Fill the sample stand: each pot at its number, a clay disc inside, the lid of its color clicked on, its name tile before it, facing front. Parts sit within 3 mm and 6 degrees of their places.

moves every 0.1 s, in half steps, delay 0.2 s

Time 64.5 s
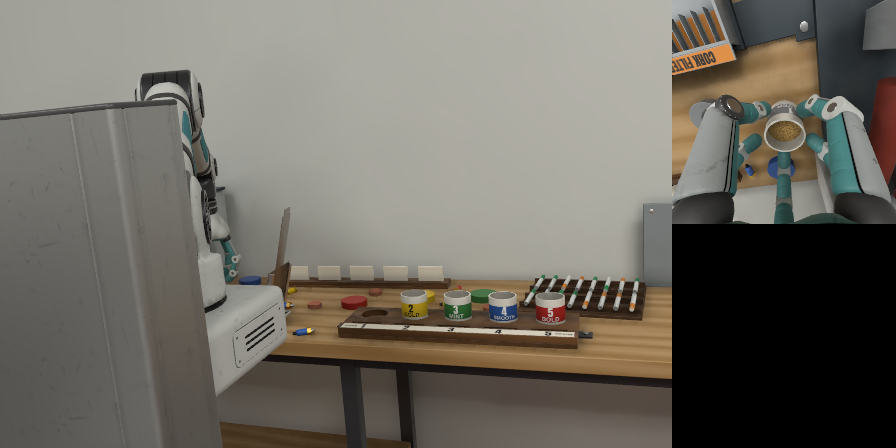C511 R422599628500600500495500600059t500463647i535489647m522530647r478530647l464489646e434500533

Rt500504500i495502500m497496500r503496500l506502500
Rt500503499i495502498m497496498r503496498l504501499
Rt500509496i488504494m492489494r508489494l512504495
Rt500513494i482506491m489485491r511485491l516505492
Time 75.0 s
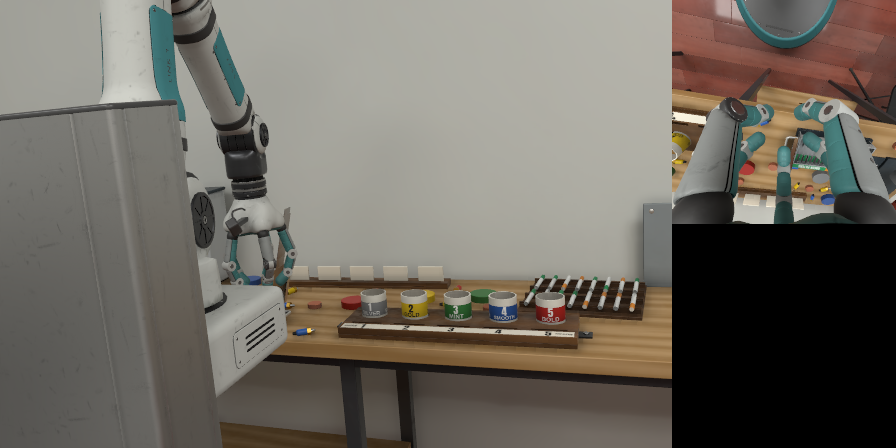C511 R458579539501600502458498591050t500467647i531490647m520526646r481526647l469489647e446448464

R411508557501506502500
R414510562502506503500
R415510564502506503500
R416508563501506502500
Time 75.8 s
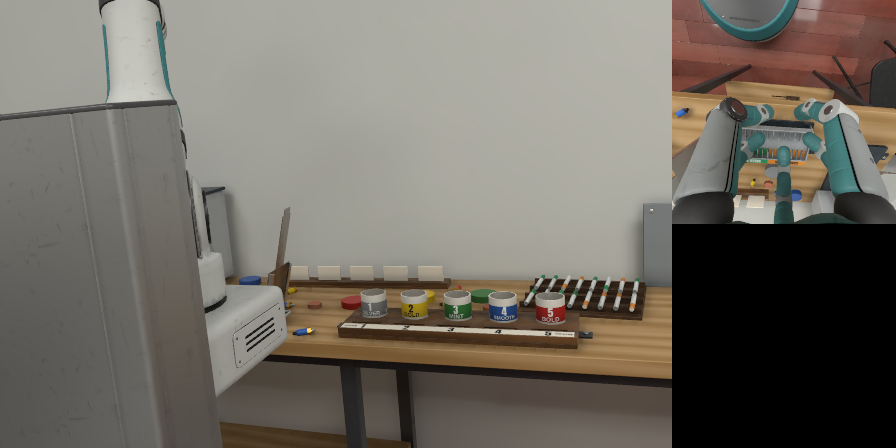C511 R419583562501600503467498594050t500467647i531490647m520526646r481526647l469489647e436454485

R419522559501506502500
R426530552503504501500
R438536545503504501500
R456538532
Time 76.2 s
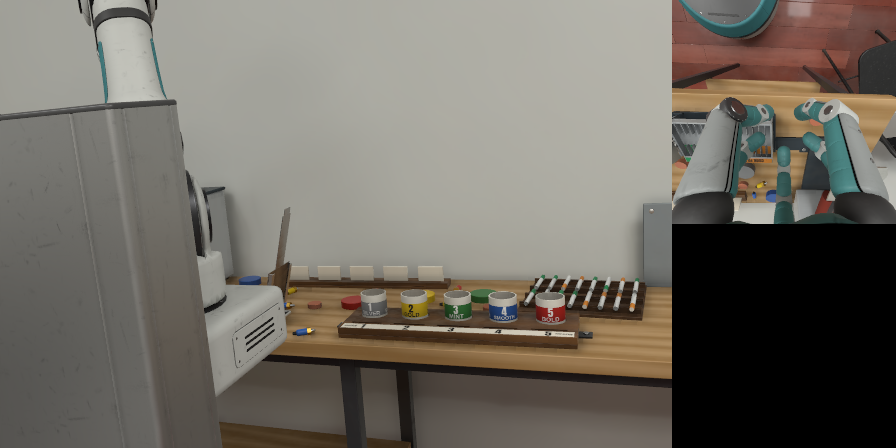C511 R401587576500600503472497596050t500467647i531490647m520526646r481526647l469489647e428462498

R470536520501502502500
R486530508
R495520503
R500510500
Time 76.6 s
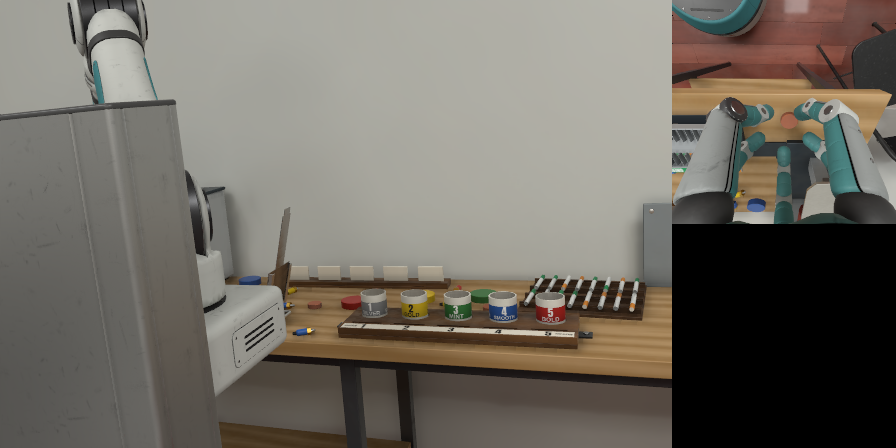C511 R391595583500600503474497596050t500467647i531490647m520526646r481526647l469489647e421470507

R501504497
hold
hold
hold
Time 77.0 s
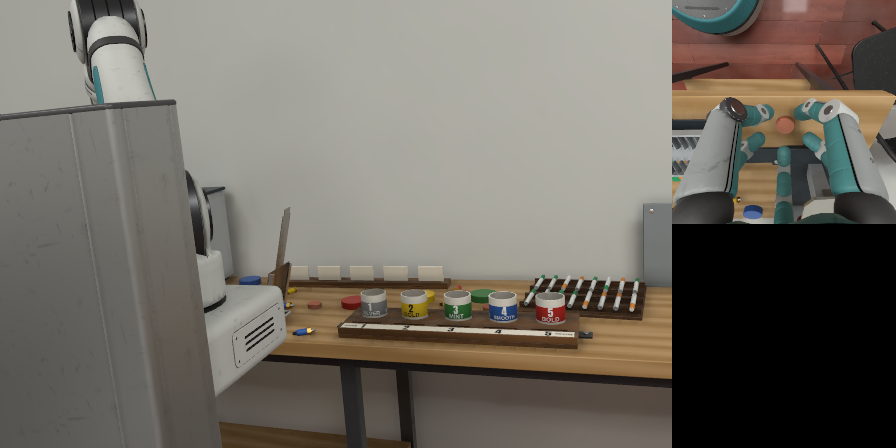C511 R389599585500600504474496597050t500467647i531490647m520526646r481526647l469489647e420472509

hold
R504504502500502500500t500502500i498500500m499499500r501498500l502501500
R505512509t500502499i498500499r501499499l502501499
R506524510t500505498i493502498m496495498r504495498l507503498
R506530510t500502500i498501500m499500500r501499500l502501500
R503528505t500500501i499500500m499500500l501500500
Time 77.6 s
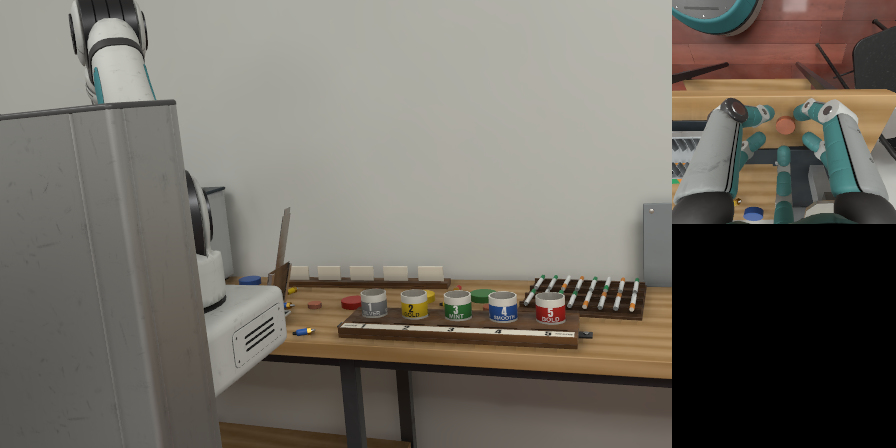C511 R390601585500600504475496597048t500468647i530490647m519526646r481525647l470490647e420473510

R503520501t500503499i496501498m497496498r503496498l504501498
R501510497t500501500i500500501m501500500r500500501l501500500
Rt500500501i501500501m500500501l499500501
R501498497t500499501i502500501r499501501
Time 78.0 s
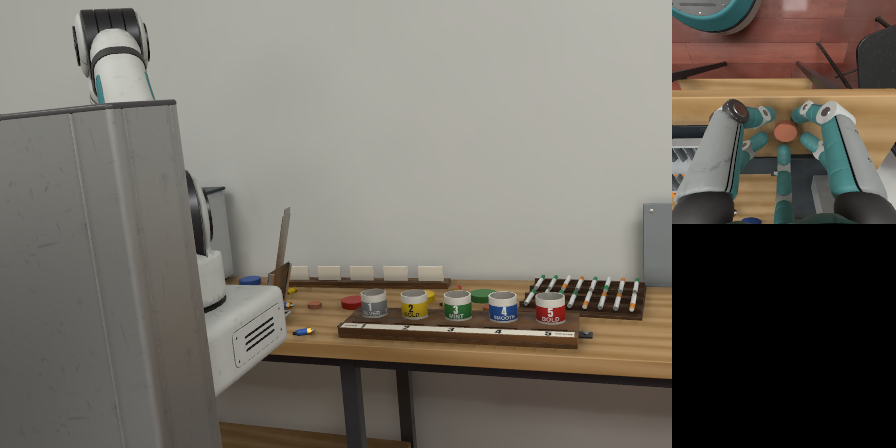C511 R390607587500600504475496597043t500471646i527491646m517524646r483523646l473491646e419477514

Rt500503501i497501500m498498501r502497500l502501501
Rt500506500i493502500m496494500r504494500l507502500
Rt500509500i490503500m494492500r506492500l510503500
Rt500508500i490503500m493491500r506491500l510503500
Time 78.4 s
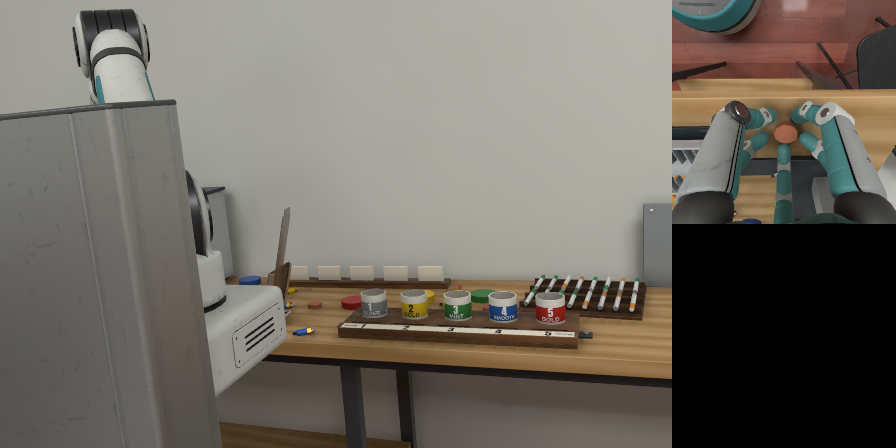C511 R390607587500600504475496597039t500473647i526492646m516523647r484522647l474492647e419477514

Ri495502500m497496500r504495500l505502500
Rt500501500i498501499m499498499r502498499l502501499
Rt500504497i493503496m496494496r505494495l507503496
Rt500508495i488504493m493490493r508490492l512504493
Rt500509495i486505492m491488492r509488492l514504492
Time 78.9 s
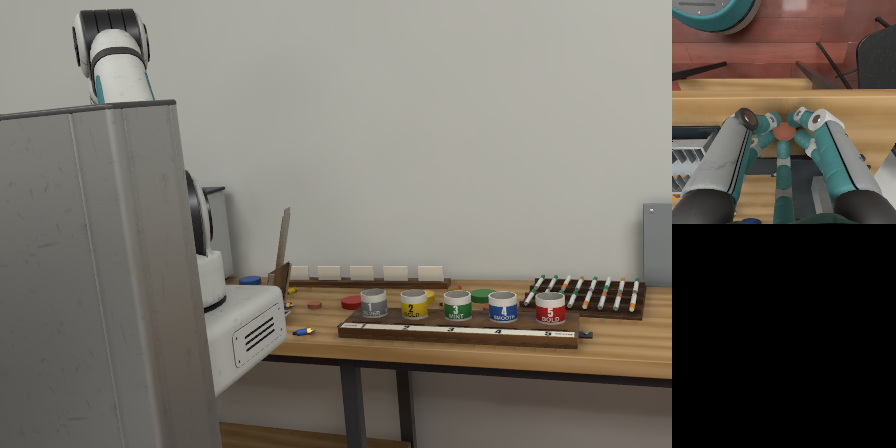C511 R390607587500600504475496597026t500480647i519493648m513517648r487517648l481494648e419477514

Rm492489493l513504493
Ri487505493
R501500497r509489493
hold
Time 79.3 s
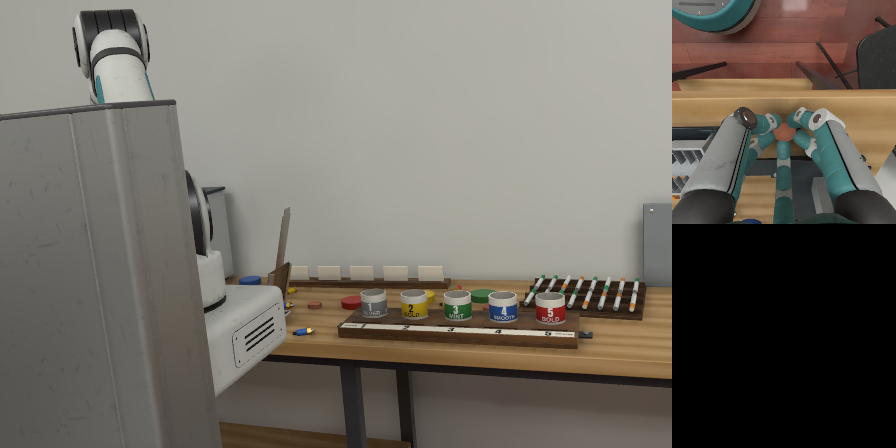C511 R390607587500600504475496597024t500481646i518494646m512516647r488516647l482494647e419477514

hold
R502492499
R502482496
R504462495
R508446490
R521438480500502500500
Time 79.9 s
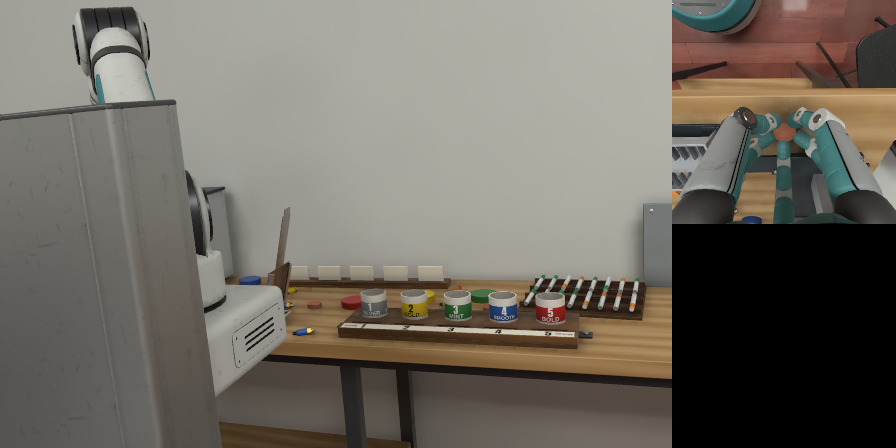C511 R391605587500600504475496597024t500481646i518494647m512516647r488516647l482494647e420476513

R533438470
R549446458
R561456446500502500500
R573468435
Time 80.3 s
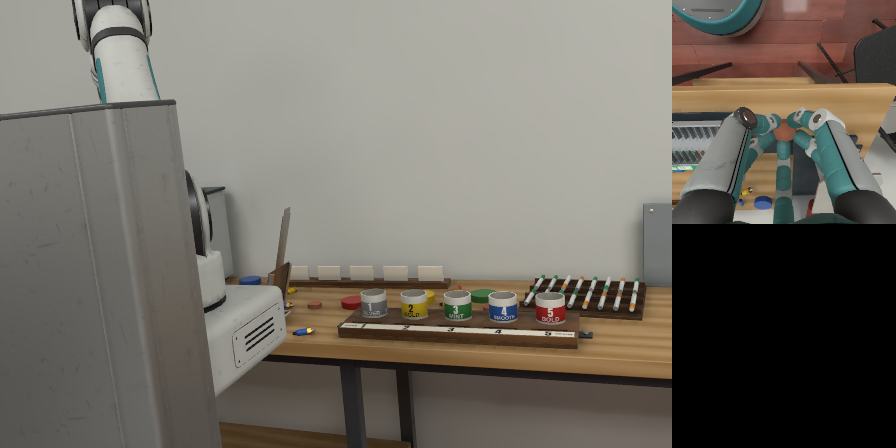C511 R396592582500600504476496597024t500481646i518494647m512516647r488516647l482494647e424468506

R580476428
R585484427497502499500
R585490427497504499500
R584496426
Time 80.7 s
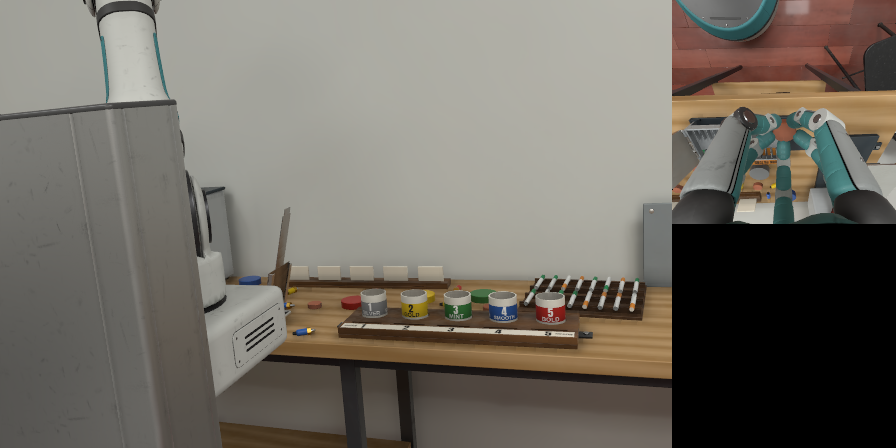C511 R412586569499600504477496597024t500481646i518494647m512516647r488516647l482494647e432458493

R584496426500502500500
R586496429500502500500
R591496435499504498500
R595496444
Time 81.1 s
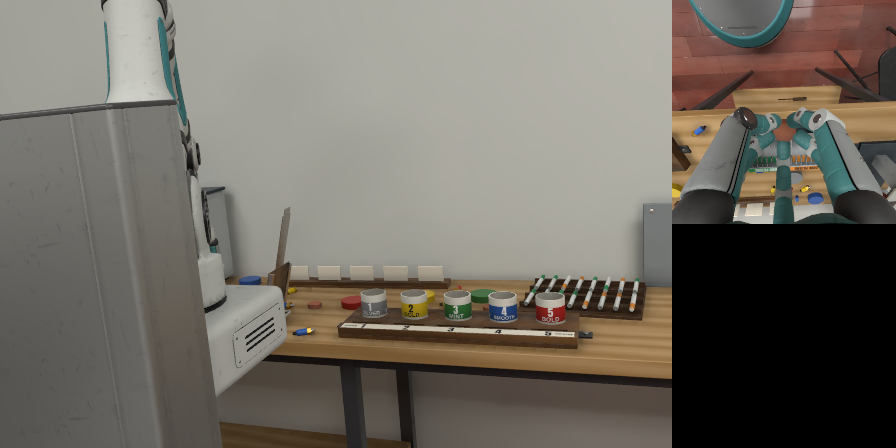C511 R430586553499600504479496598024t500481646i518494647m512516647r488516647l482494647e440452480

R598496457499502498500
R602496471
R604498486499502498500i487504493r509490493l512505493
R606498501499504498500
